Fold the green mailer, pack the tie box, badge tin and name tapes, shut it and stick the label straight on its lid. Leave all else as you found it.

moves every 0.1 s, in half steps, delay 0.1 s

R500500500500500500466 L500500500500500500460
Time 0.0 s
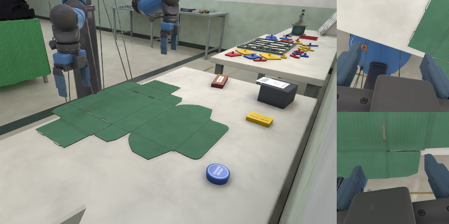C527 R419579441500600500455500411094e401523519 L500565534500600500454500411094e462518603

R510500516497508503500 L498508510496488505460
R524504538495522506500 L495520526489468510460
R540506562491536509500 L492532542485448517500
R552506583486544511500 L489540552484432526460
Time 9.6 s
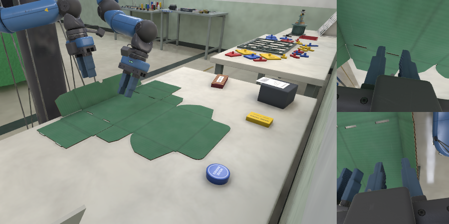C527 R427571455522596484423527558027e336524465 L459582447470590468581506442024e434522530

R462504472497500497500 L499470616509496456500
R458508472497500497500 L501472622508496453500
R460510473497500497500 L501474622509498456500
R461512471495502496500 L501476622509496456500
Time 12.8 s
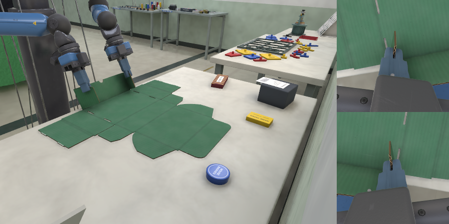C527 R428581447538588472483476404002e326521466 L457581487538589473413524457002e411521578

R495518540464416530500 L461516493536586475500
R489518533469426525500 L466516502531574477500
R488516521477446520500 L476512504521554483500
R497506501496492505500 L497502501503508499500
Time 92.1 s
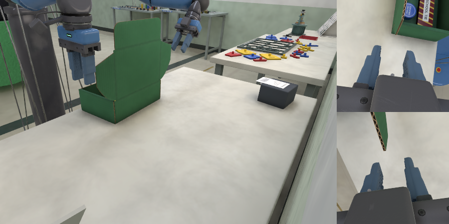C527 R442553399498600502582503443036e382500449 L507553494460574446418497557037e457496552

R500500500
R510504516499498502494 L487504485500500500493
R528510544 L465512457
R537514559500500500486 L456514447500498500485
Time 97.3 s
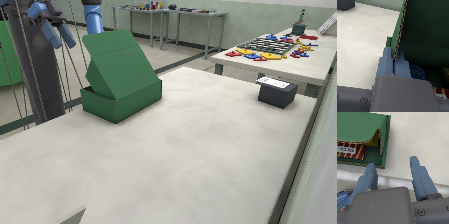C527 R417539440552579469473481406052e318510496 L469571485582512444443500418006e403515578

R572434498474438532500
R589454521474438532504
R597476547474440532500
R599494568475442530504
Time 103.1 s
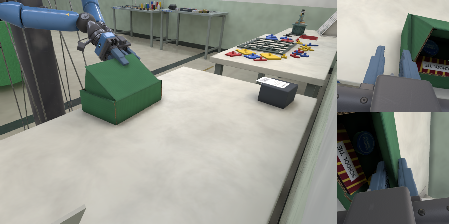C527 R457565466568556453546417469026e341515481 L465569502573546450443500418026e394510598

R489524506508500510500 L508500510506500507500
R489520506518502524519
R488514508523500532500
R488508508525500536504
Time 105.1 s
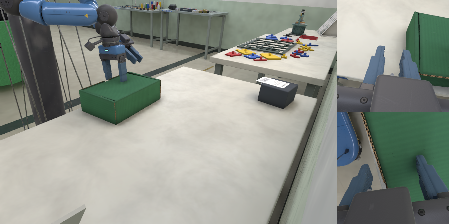C527 R448580473509599493582489444070e363513480 L467569504571551452443500418026e390509598

hold
L503502499
hold
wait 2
R500474500 L525506507492490512518
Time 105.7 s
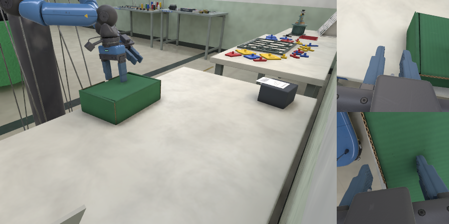C527 R448580473509599493582488444070e363513480 L467569504571551452443500418026e390510598

R497438501502502501460 L552514517482478525500
R493426506504514495460 L571518524476468533500
R483440512506526492460 L582522527471462539500
R487466509505520494500 L587524531466462540500
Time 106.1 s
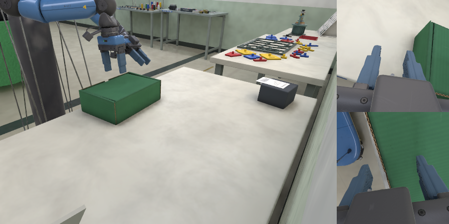C527 R447569473510599494579489440070e361513480 L477572507569557456458482411044e388511591

R494488504501506498460 L589524532464464541500
R500498500500500500460 L591524531461466542500
R502500501500500500466 L591522531457470540500
L579518530460476534500
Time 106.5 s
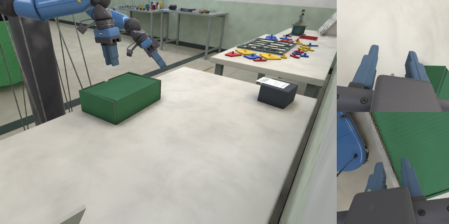C527 R445565475513599495574488434019e358514481 L497578514562566457493449414044e394514576

R502500501 L562512524469482525500
L534504513483490514500
hold
hold
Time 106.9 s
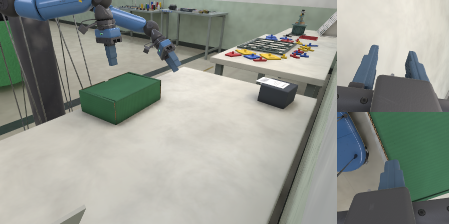C527 R446565475512599495574488433000e359514481 L511581520555566449516431429044e406515570

L496500498500500500500
hold
R500500500
hold
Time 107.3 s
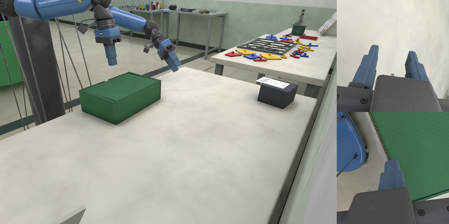C527 R445565475513599495574487433000e359514481 L510581520555566449516431429044e406515570

B502500500
B507501499
B513502498
B518503498
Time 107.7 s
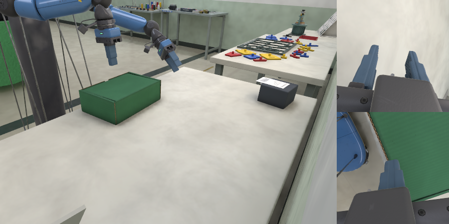C527 R446565474513599495573487433000e359514480 L511580519555566449516431429044e407515570

B523503498
B527504497
B530504496
B532504496
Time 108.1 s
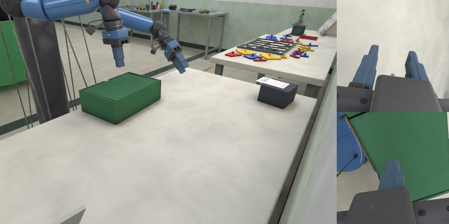C527 R455565469513599495573487433000e368514476 L520581513555566448516431429044e416515565

B535504496
B537505495
B538506495
B538506495
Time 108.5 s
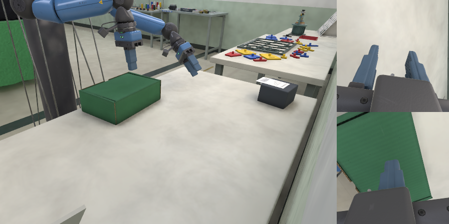C527 R468565461513599495572487432000e381514469 L534580504554566448515431429044e430515557

L502500501 B537505496
B536504496
B534504496
B532504496
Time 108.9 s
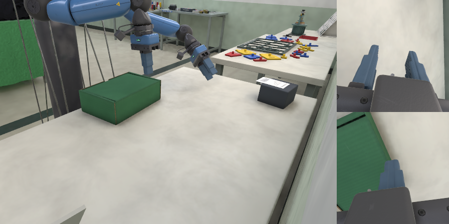C527 R482565452512599495571488431000e395514461 L549581494553566447514431429044e446515549

B528504496
B525504497
B520503498
B516502498
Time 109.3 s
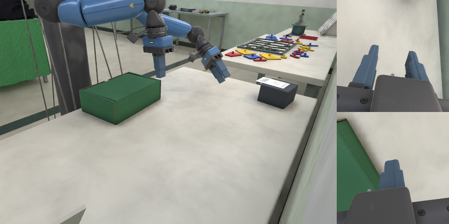C527 R493565444512599495570488430000e406514455 L560581486552566446513431428044e458515542

B511501498
B506501499
hold
hold
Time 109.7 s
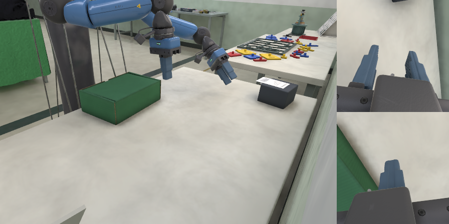C527 R497565441512599495570488430000e411514452 L565581483552566446513431428044e463515539

hold
hold
hold
hold
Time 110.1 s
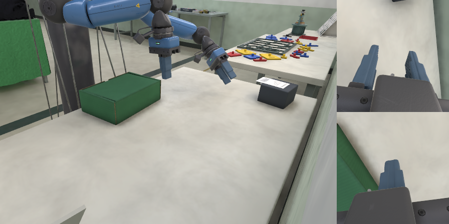C527 R497565442512599495570487430000e410514452 L564580483552566446513431428044e462515539

L519500511488494501500
L537500526477490503500
L553500538468486503500
L565498545460480501500
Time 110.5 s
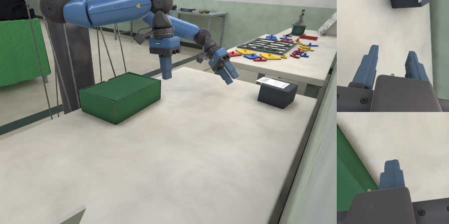C527 R497565441512599495570488430000e410514452 L568581486554562442516426435044e465515539

L574496545458478500500
L574496541459480499500
L566494528466484498500
L554494516477486498500
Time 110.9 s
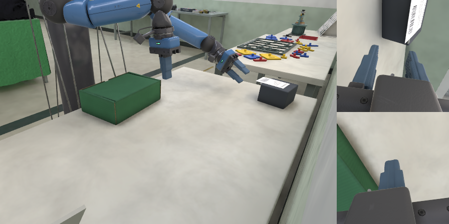C527 R497565442512599495570487430000e410514452 L584580495563542435524410464044e479513538

L530496507487492499500
L508498502
hold
hold
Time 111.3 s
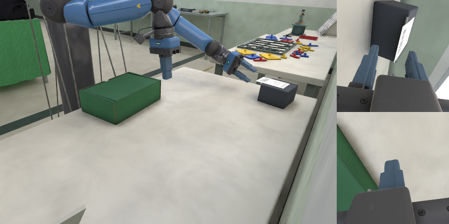C527 R497565442512599495570488430000e410514452 L591580498567534434525406477044e489511539

hold
hold
L497500501
L497498501
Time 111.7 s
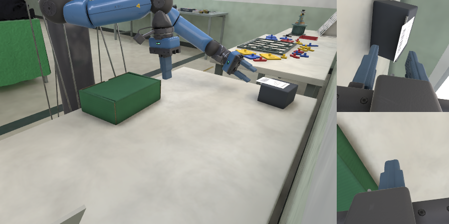C527 R497565442512599495570488430000e410514452 L591580498567534434525406476044e488511539

hold
hold
hold
L516500483
L533500467500500500480
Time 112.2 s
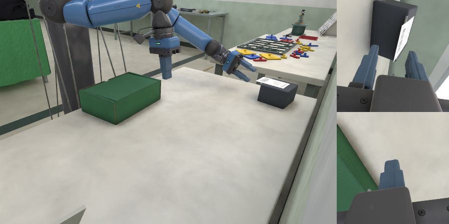C527 R497565442512599495570487430000e410514452 L591579498567534434525406476044e488511539

L537496462
L532496469500500500468
L523492480
L512492488
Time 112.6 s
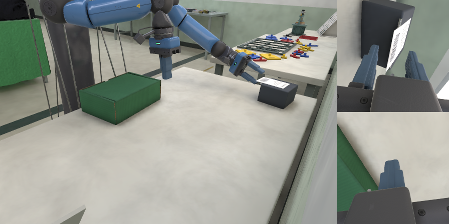C527 R497565442512599495570488430000e410514452 L598579491567534434524406476044e498507536

hold
L500496500
L500498500500500500468
hold
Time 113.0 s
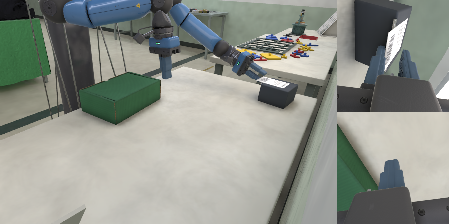C527 R497565442512599495570487430000e410514452 L600578489567534434524406476018e500506535

hold
hold
L500498500
hold
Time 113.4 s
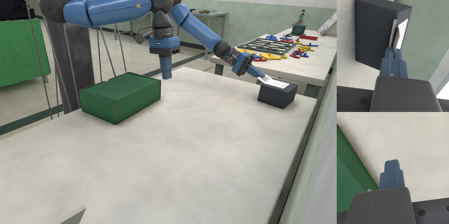C527 R497565442512599495570488430000e410514452 L600578489567534434524406476000e500506535

hold
R489498475506518496500 L500478500
R479494451512536492500 L500454500
R471492434516548490500 L493432506
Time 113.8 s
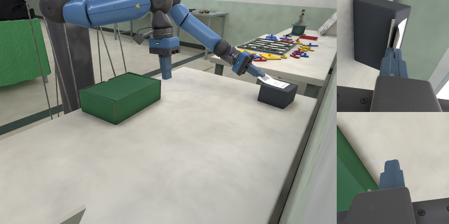C527 R496565439513599496566488426000e409514452 L600576489567534434524406476000e497507535

R468492426518554489500 L486414511
R468490430518552489500 L459418494495500502500
R473492439515546491500 L424438465485504504500
R483494459511532494500 L397462442477506507500
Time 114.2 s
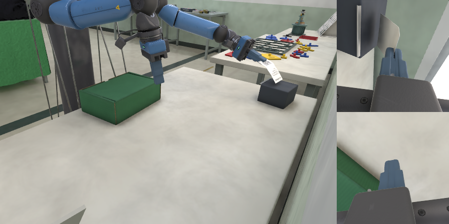C527 R490563424521598503532496405000e403515451 L596560489567534434525406477000e482513537

R492498483 L386480428475508511500
L381492423476510513500
L379498424476512513500
L378500426477512516500
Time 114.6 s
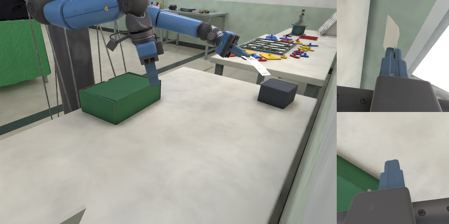C527 R487562419524597505518501402000e402515451 L572554475561527426532406492000e462515539

L377500428481514518500
L390500438484514517500
L408500451487512514500
L442500469491508509500
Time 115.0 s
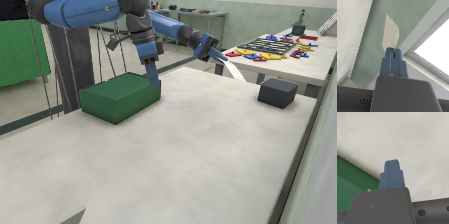C527 R487562419524597505518500402000e402515451 L546554460551523417543410502000e451514546

L477502487
hold
L500500500500502500500
L500500500
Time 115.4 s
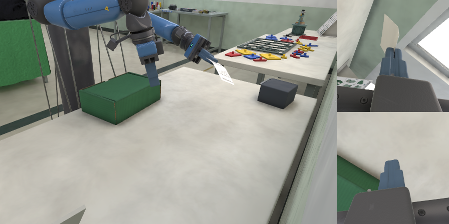C527 R488562419524597505518500402000e402515451 L538554455547521415547412504000e449514548

hold
hold
hold
hold
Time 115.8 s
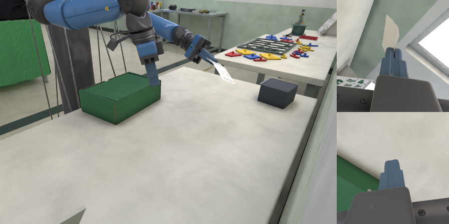C527 R488562419524597505518500402000e402515451 L538554455547521414547412503000e449514548

hold
hold
B498497504
R497498501 B495493509
R497498501 B491488515
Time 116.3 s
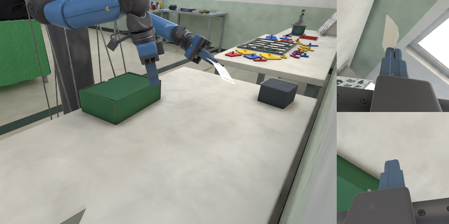C527 R488563419524597505519500402000e402515451 L538554456547522415547412504000e449514548

B489484521
B486479527
B484475531
B481471536
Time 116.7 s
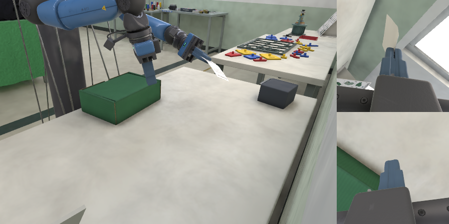C527 R485562422523597506526500403000e398515447 L532554462553521418546412507000e438514548

B480468540
B478465544
B476462548
B475460551
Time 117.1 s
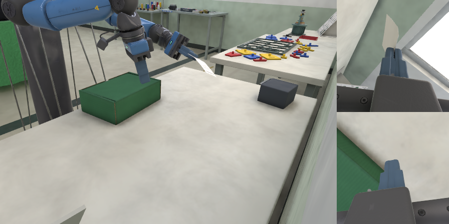C527 R479562425522597509538500408000e390515440 L521554471563521426545412513000e418514544

B474459553
B473457554
B473456555
B473456555
